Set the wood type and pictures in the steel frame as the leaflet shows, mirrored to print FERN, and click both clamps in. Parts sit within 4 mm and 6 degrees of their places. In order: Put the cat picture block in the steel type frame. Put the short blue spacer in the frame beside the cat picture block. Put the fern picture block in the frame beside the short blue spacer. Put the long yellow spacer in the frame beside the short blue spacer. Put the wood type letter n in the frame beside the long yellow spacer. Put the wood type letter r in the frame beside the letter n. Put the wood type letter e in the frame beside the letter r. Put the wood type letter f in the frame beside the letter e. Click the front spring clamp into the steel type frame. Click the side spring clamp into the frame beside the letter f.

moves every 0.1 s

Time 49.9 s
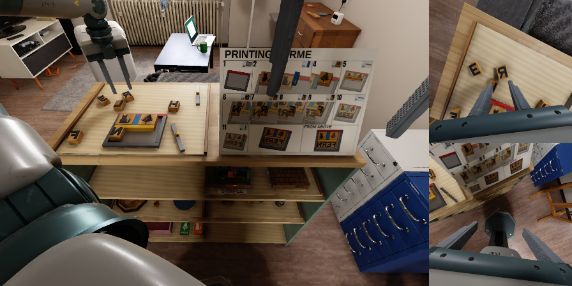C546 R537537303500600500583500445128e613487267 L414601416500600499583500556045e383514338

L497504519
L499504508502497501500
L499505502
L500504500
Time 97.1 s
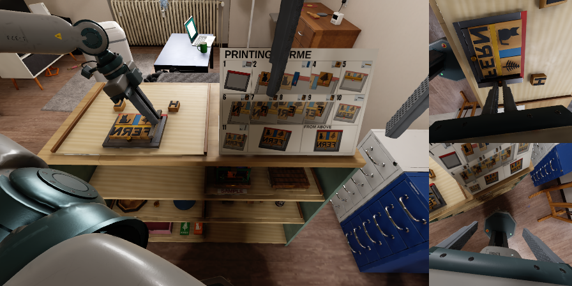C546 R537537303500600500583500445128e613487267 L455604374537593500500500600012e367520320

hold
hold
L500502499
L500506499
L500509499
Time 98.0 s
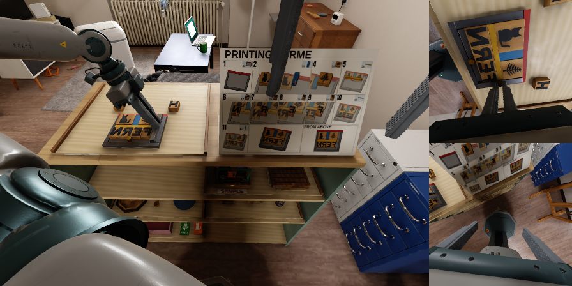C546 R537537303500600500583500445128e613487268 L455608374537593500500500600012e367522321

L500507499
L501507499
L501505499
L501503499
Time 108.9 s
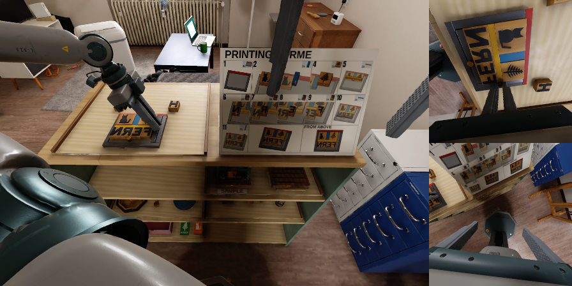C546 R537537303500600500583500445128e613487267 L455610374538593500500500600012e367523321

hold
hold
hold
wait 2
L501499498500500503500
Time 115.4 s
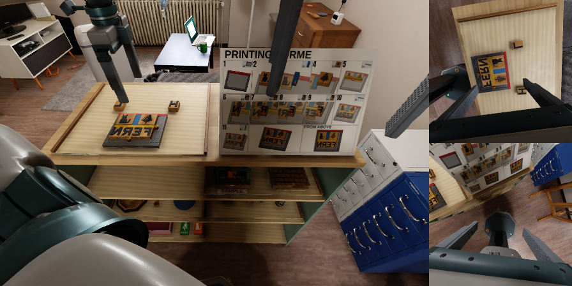C546 R537537303500600500583500445128e613487267 L438580384502600500500500600128e373516328

hold
hold
hold
hold
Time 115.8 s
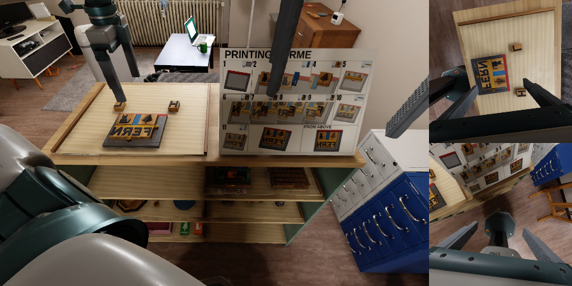C546 R537537303500600500583500445128e612487267 L437580385501600500500500600128e373516328

hold
L500499499
hold
hold
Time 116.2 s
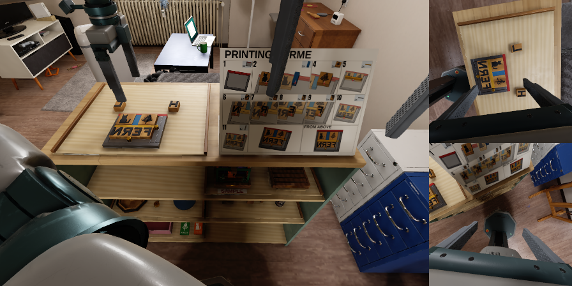C546 R537537303500600500583500445128e613487267 L437580385500600500500500600128e373516328

hold
hold
hold
hold
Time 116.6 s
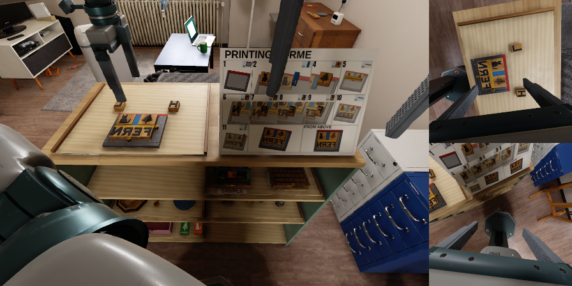C546 R537537303500600500583500445128e613487267 L437580385500600500500500600128e373516328

done
